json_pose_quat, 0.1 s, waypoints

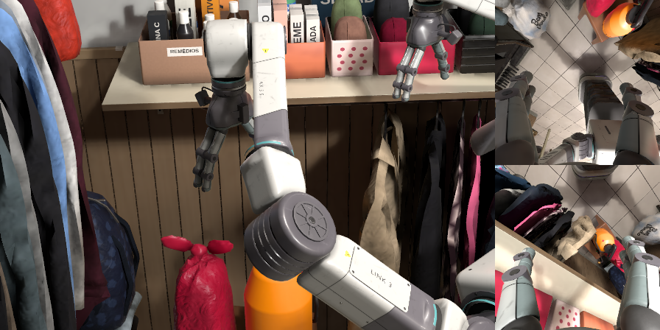R 573 -199 1195, 0 0 -100, 0 100 0, 126, tips 0 -75 146, 12 74 147, -12 74 147. L 621 290 1168, 0 0 -100, 0 -100 0, 126, tips 0 75 145, 12 -74 147, -12 -74 147. Camera -388 1134 1859, 67 -58 -46, -67 -74 -4
{"right": {"position": [0.573, -0.199, 1.195], "rotation": [0.001, 0.000, -1.000, 0.001], "gripper": 0.126, "thumb": [0.000, -0.075, 0.146], "index": [0.012, 0.074, 0.147], "middle": [-0.012, 0.074, 0.147]}, "left": {"position": [0.621, 0.290, 1.168], "rotation": [0.000, -1.000, 0.000, 0.001], "gripper": 0.126, "thumb": [0.000, 0.075, 0.145], "index": [0.012, -0.074, 0.147], "middle": [-0.012, -0.074, 0.147]}}

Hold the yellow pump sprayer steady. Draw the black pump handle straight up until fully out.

{"right": {"position": [0.581, -0.192, 1.185], "gripper": 0.112, "thumb": [0.000, -0.063, 0.146], "index": [0.012, 0.063, 0.147], "middle": [-0.012, 0.063, 0.147]}, "left": {"position": [0.625, 0.284, 1.156], "gripper": 0.111, "thumb": [0.000, 0.063, 0.146], "index": [0.012, -0.062, 0.147], "middle": [-0.012, -0.062, 0.147]}}
